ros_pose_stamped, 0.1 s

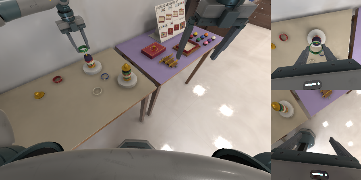R 471 -229 318, 0 0 -100, 0 -100 0, 128. L 703 364 185, -1 0 -100, 65 -76 -1, 58. Base. Camera 128 2 569, 56 2 -83, 3 -100 0
right_pose: {position: {x: 0.4705, y: -0.2288, z: 0.3182}, orientation: {x: 1.000, y: 0.000, z: -0.001, w: 0.000}}
right_gripper: {position: 0.1280}
left_pose: {position: {x: 0.7029, y: 0.3642, z: 0.1848}, orientation: {x: -0.938, y: -0.348, z: 0.006, w: 0.001}}
left_gripper: {position: 0.0581}
base: {forward: 0.0000, left: 0.0000, turn_left: 0.000}

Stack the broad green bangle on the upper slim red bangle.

right_pose: {position: {x: 0.4702, y: -0.2286, z: 0.3185}, orientation: {x: 1.000, y: 0.000, z: -0.001, w: 0.000}}
left_pose: {position: {x: 0.7118, y: 0.3641, z: 0.1713}, orientation: {x: -0.938, y: -0.348, z: -0.001, w: 0.000}}
left_gripper: {position: 0.0464}
base: {forward: -0.0002, left: 0.0000, turn_left: 0.000}
